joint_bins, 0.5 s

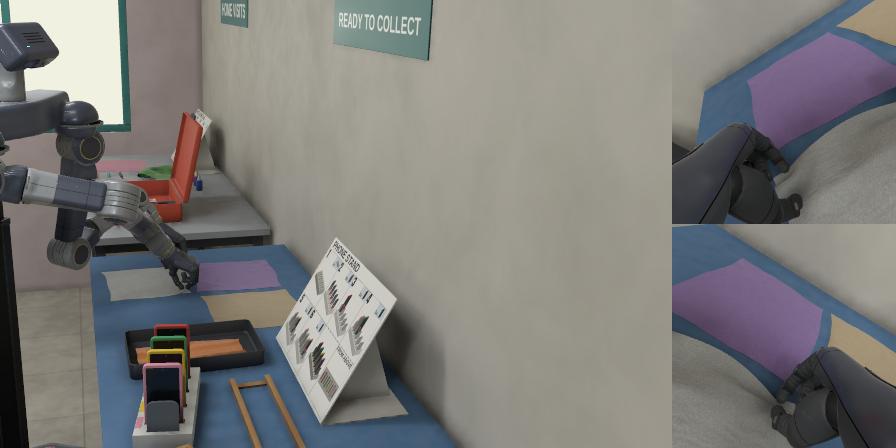R joints -31 75 -114 64 43 -48 99, 346 284 13, -9 14 -99, 87 50 -1, 0, tips 16 39 121, 17 56 122, 6 43 71, -10 41 63, -22 40 57. L joints 60 -7 19 110 35 -84 -43, 239 451 15, 7 -15 -99, -87 -50 1, 15, tips 16 -25 124, 16 -67 124, 7 -43 73, -9 -40 65, -21 -39 59. Torso joints 606. Base. Camera 1176 -1644 820, -19 94 -28, 98 21 4

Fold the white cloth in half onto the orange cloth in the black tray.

128 128 128 128 128 128 128 17 127 117 133 126 138 132 128 129 125 128 129 125 128 128 126 128 128 128 128 128 128 128 0 128 125 127 128 131 127 128 128 125 128 128 125 129 127 126 128 128 128 128
